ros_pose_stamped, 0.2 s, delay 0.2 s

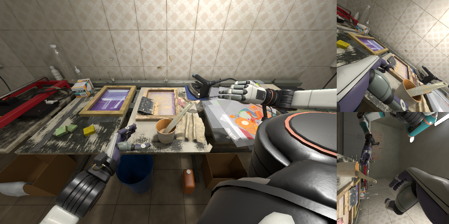R 236 -506 216, 95 12 -30, 8 82 56, 32, tips 14 24 122, 24 71 123, 6 71 123, -9 31 78, -18 33 70. L 392 -176 114, -14 -96 -26, -99 14 0, 93, tips 15 10 122, 21 -103 119, 4 -105 123, -12 -106 119, -28 -102 98. Camera 118 -60 469, 54 -54 -65, -71 -71 0
right_pose: {position: {x: 0.2365, y: -0.5062, z: 0.2158}, orientation: {x: 0.202, y: 0.781, z: 0.218, w: 0.550}}
right_gripper: {position: 0.0319}
right_thumb: {thumb_x: 0.0145, thumb_y: 0.0241, thumb_z: 0.1216}
right_index: {index_x: 0.0236, index_y: 0.0707, index_z: 0.1228}
right_middle: {middle_x: 0.0058, middle_y: 0.0714, middle_z: 0.1227}
right_ring: {ring_x: -0.0087, ring_y: 0.0312, ring_z: 0.0784}
right_little: {little_x: -0.0183, little_y: 0.0325, little_z: 0.0701}
left_pose: {position: {x: 0.3917, y: -0.1765, z: 0.1145}, orientation: {x: 0.520, y: -0.600, z: 0.397, w: 0.461}}
left_gripper: {position: 0.0931}
left_thumb: {thumb_x: 0.0149, thumb_y: 0.0103, thumb_z: 0.1220}
left_index: {index_x: 0.0212, index_y: -0.1032, index_z: 0.1191}
left_middle: {middle_x: 0.0039, middle_y: -0.1046, middle_z: 0.1232}
left_ring: {ring_x: -0.0125, ring_y: -0.1057, ring_z: 0.1194}
left_little: {little_x: -0.0285, little_y: -0.1016, little_z: 0.0984}

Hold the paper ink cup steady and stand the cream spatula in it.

right_pose: {position: {x: 0.2367, y: -0.5061, z: 0.2156}, orientation: {x: 0.203, y: 0.780, z: 0.218, w: 0.550}}
right_gripper: {position: 0.0321}
right_thumb: {thumb_x: 0.0147, thumb_y: 0.0242, thumb_z: 0.1217}
right_middle: {middle_x: 0.0054, middle_y: 0.0708, middle_z: 0.1227}
right_ring: {ring_x: -0.0088, ring_y: 0.0314, ring_z: 0.0772}
right_little: {little_x: -0.0181, little_y: 0.0328, little_z: 0.0707}
left_pose: {position: {x: 0.3920, y: -0.1741, z: 0.1160}, orientation: {x: 0.519, y: -0.600, z: 0.397, w: 0.461}}
left_thumb: {thumb_x: 0.0150, thumb_y: 0.0096, thumb_z: 0.1220}
left_index: {index_x: 0.0212, index_y: -0.1032, index_z: 0.1195}
left_middle: {middle_x: 0.0040, middle_y: -0.1041, middle_z: 0.1231}
left_ring: {ring_x: -0.0124, ring_y: -0.1057, ring_z: 0.1194}
left_little: {little_x: -0.0284, little_y: -0.1018, little_z: 0.0985}
